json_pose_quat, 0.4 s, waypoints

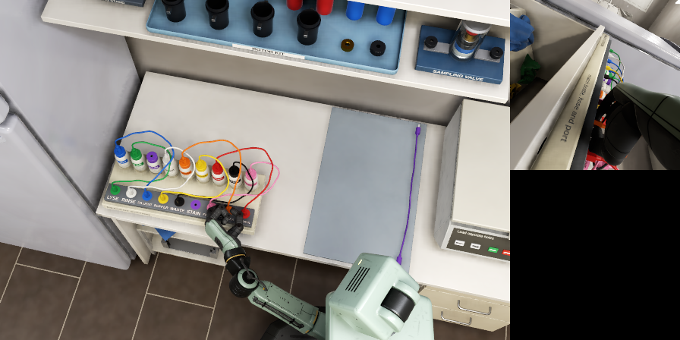R 457 356 823, 95 -25 -20, 28 95 15, 2, tips 16 40 128, 24 70 133, 8 54 76, -13 51 67. Base. Camera -177 210 2530, 41 4 -91, 6 -100 -2
{"arm": {"position": [0.457, 0.356, 0.823], "rotation": [0.632, 0.158, 0.758, -0.034], "gripper": 0.002, "thumb": [0.016, 0.040, 0.128], "index": [0.024, 0.070, 0.133], "middle": [0.008, 0.054, 0.076], "ring": [-0.013, 0.051, 0.067]}, "base": [0.000, 0.000, 0.000]}

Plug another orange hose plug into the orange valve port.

{"arm": {"position": [0.424, 0.361, 0.833], "rotation": [0.633, 0.158, 0.757, -0.041], "gripper": 0.013, "thumb": [0.021, 0.034, 0.129], "index": [0.024, 0.079, 0.130], "middle": [0.008, 0.054, 0.083], "ring": [-0.013, 0.050, 0.074]}}
